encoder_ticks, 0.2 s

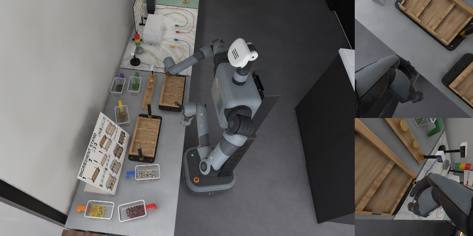R joints -22 66 -10 111 28 -89 42, 295 -553 116, -67 -24 -70, 68 -57 -46, 15, tips 17 32 122, 25 64 124, 6 63 124, -13 40 66. L joints 24 26 -75 129 33 -94 156, 264 -105 153, -29 -70 -65, -31 -58 76, 46, tips 17 -14 124, 26 -76 125, 6 -77 125, -13 -40 67. Torso joints 790. Base. Camera 488 742 1462, -10 -54 -84, -99 12 5
1794,2796,1936,3310,2372,1038,2523,15,17,32,122,25,64,124,6,63,124,-13,40,66,2320,2340,1200,3519,2421,975,3827,46,17,-14,124,26,-76,125,6,-77,125,-13,-40,67,790,0,0,2048

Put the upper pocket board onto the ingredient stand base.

1808,2786,1986,3233,2446,1032,2507,20,16,28,123,25,65,124,6,65,124,-13,40,66,2327,2318,1196,3469,2419,999,3815,30,17,-22,124,26,-68,125,6,-68,125,-13,-40,67,790,0,0,2048
